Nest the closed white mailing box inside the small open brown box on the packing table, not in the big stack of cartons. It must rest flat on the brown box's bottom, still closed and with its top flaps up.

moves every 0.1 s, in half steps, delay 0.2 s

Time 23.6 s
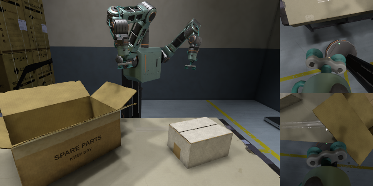C518 R479531442513599492405510470040e507458507 L583544512483595474409495541040e607468597

hold
R512504495500506500500
R530510486499516497500
R548516477497526496500
R561520469496532495500
R569524466492534494500
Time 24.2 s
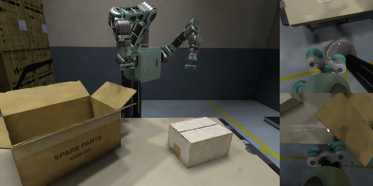C518 R483533440514599490403511478040e508458507 L582544512483595474409495541040e606468596

R572526465490536493500
R571526467489536490500
R569526466488534489500
R568528465487532486500
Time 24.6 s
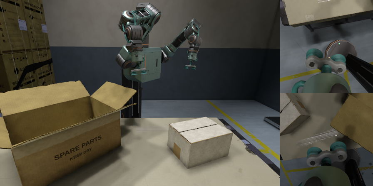C518 R500539431514597480401516506040e516463507 L583544512483595474409495541040e606468596

R568530463488532485500
R568532463489534483500
R568534463490534484500
R568536463493532483500
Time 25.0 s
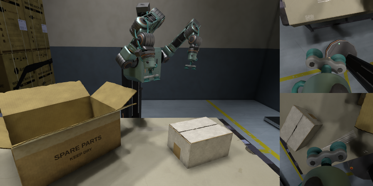C518 R513544424517594469407525525040e520466507 L583544512483595474409495541040e606468596

R567538462496532482500
R566538460498534483500
R567540458501534485500
R567540458507534486500
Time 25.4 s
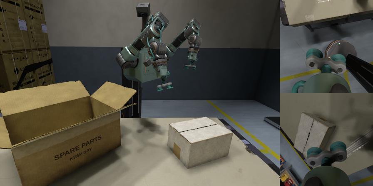C518 R529553415520590460422539549040e527474504 L583544512483595474409495541040e607468596

R567540458511534488500
R564540459512534490500
R564540459513534493500
R563536461515532497500
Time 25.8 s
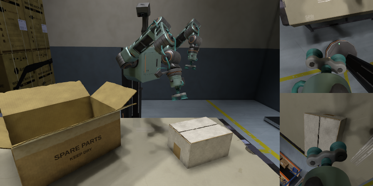C518 R542561407518591462438541567040e528480497 L583544512483595474409495541040e607468596

R559534463517532498500
R548530468514530498500
R538524475511524501500
R523514485506514501500
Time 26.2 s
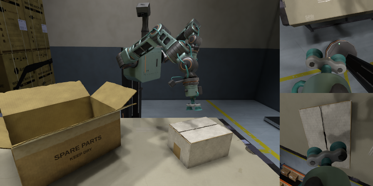C518 R555569398511594469457533584040e526490485 L583544512483595474409495541040e607468597

R509506496503506499500
R502500501
hold
hold
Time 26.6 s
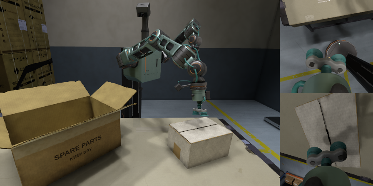C518 R559572395508596472466529589040e524497478 L583544511483595474409495541040e607468596

R501512498502500501500 L500500500
R503532495507500504500
R504544493511500505500
R504548493511500505500
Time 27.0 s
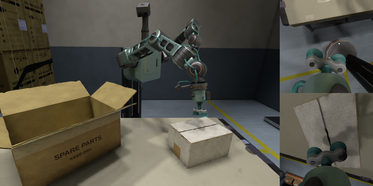C518 R560573395507596473465527590040e524498478 L583544512483595474409495541040e607468596

R504544493507500504500
R503538495504500502500
R502530496502500501500
R500526496
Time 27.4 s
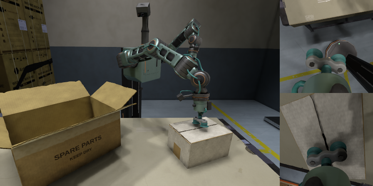C518 R561583394504598480464520591040e522509471 L583544511483595474409495541040e607468597

R499520497
R500510500500500500500
hold
R500504500500500500460
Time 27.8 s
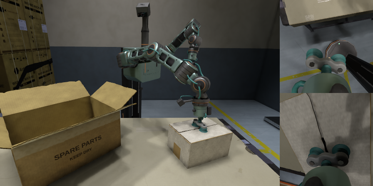C518 R560588393503598480464519591040e521514469 L582544512483595474409495541040e607468597

hold
R500502500
hold
hold
hold
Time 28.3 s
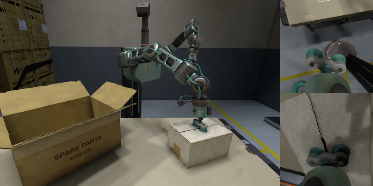C518 R561588393503598480464519591000e521514469 L582544512483595474409495541040e607468597

hold
hold
R492482503
R483458502
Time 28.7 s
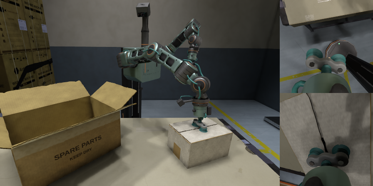C518 R561588393503598481464519591000e521514469 L583544512483595474409495541040e607468597

R473428504
R463410506499498502500
R458400508499496502500
R458402508500496500500
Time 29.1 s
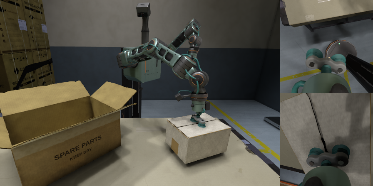C518 R557580393503598481464519591000e521506471 L583544511483595474409495541040e607468597

R459404506500494500500
R457406505499494502500
R461418505
R470436505500496500500
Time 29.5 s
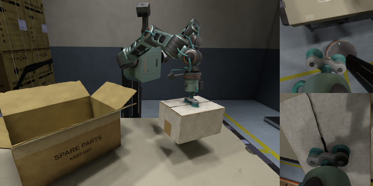C518 R548559395504598481461519590000e516491475 L583544512483595474409495541040e607468597

R483464502
hold
hold
R501502498497500501500
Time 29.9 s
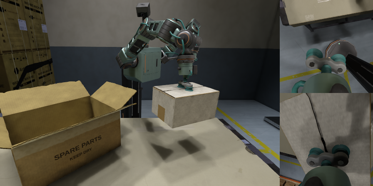C518 R542545396504598481458518589000e511483478 L582544512483595474409495541040e607468597

hold
hold
R485472503498498499500
R469444504498496499500
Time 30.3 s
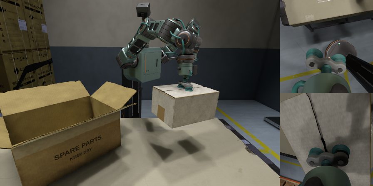C518 R542545396503598481458519589000e511483478 L583544512483595474409495541040e607468597

R452424507498494499500
R437416508499494502500
R425418506499492502500
R417428504500492500500
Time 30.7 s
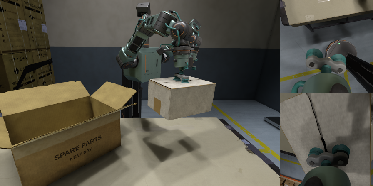C518 R536535397504598481456519588000e507477480 L583544511483595474409495541040e607468597

R407442502500492500500
R399456500498492499500
R394470497498492499500
R392482496500492500500
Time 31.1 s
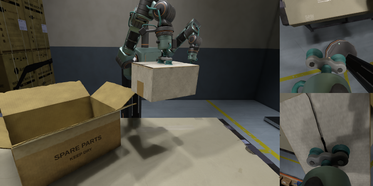C518 R518520398505598481451519585000e496468483 L583544512483595474409495541040e607468597

R390496495500492500500
R390506495500492500500
R390514495500492500500
R391520498499492502500
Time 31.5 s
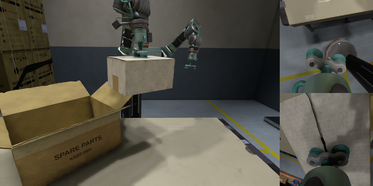C518 R495516398507598481445519582000e485465483 L583544512483595474409495541040e607468597

R393524499500492500500
R394528501500492500500
R394532501500492500500
R395536502500492500500
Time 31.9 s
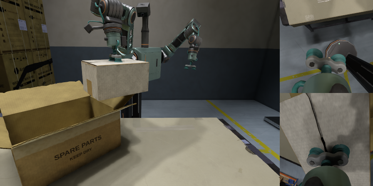C518 R471520397508598483440519578000e476465481 L583544512483595474409495541040e607468597

R399542500500492500500
R403550497500492500500
R409560494497494501500
R415568490497496501500
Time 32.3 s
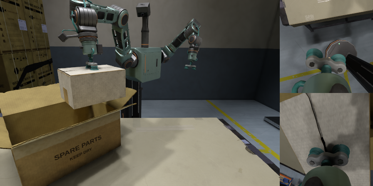C518 R449528398509598484435518574000e466469477 L583544512483595474409495541040e607468597

R424578486497496501500
R435586482
R447594484498498499500
R460598486
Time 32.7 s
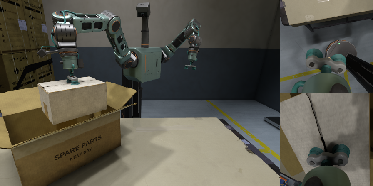C518 R430543396510598484432518571000e457478470 L583544512483595474409495541040e607468597

R472604490
R481602493497500501500
R491592495
R496576498
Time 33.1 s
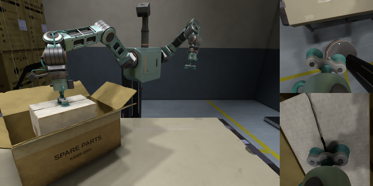C518 R421565393510598484432519571000e451490462 L582544512483595474409495541040e607468597

R499552502
R499534502
R499526502
R502524501
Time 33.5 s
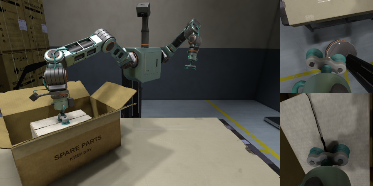C518 R419582393510598483432519570000e452499458 L583544511483595474409495541040e607468597

R500514500
R500504500
hold
hold
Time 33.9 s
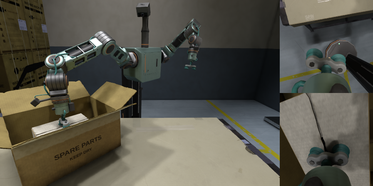C518 R419586393510598483432519571000e451502457 L583544512483595474409495541040e607468597

R500502500500500500530
hold
hold
hold
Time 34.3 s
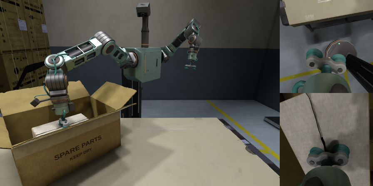C518 R419586393510598484432519571000e451502457 L583544512483595474409495541040e607468597

hold
hold
R500490500
R500472500
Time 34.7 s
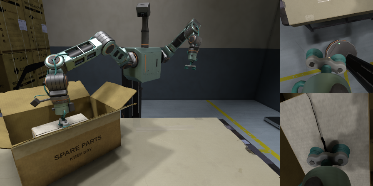C518 R419586393510598483432519571040e452502457 L583544512483595474409495541040e607468597

R501448503496500503500
R504426506492500507500
R508414515486500511500
R510410523481502515500
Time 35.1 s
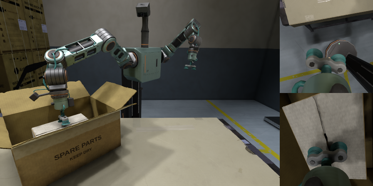C518 R419579393509598482432519570040e453498458 L582544511483595474409495541040e607468597

R510412528477504518500
R509416530477504519500
R508422529477502519500
R509424527475502518500
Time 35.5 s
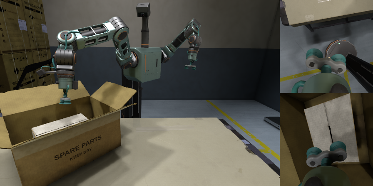C518 R421560398498594467431522568040e469485464 L583544512483595474409495541040e606468596

R508434524478502516500
R506448519484502514500
R504466513488502510500
R502486505
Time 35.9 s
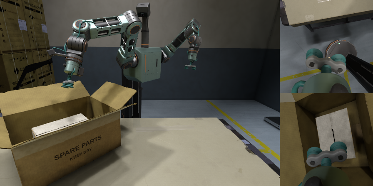C518 R423544404485586451429525566040e486476471 L583544512483595474409495541040e606468596

hold
hold
hold
hold
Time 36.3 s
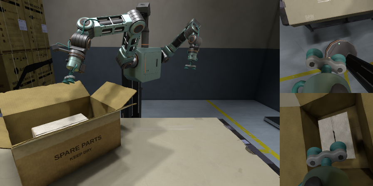C518 R423541405482584448428525565040e490475474 L583544512483595474409495541040e607468597

hold
hold
hold
hold
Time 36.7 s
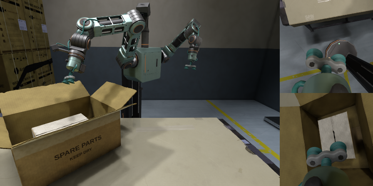C518 R423541405482584448428525565040e490475474 L583544512483595474409495541040e607468597

hold
hold
hold
hold
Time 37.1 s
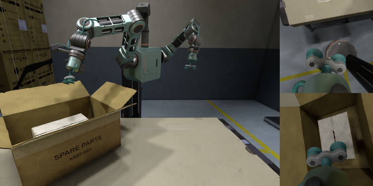C518 R423541404482584448428525565040e490475474 L582544512483595474409495541040e607468597

hold
hold
hold
hold
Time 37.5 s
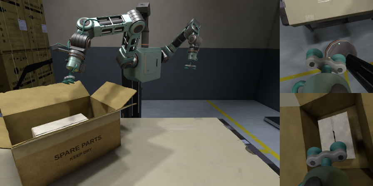C518 R423541405482584448428525565040e490475474 L583544512483595474409495541040e607468597

done
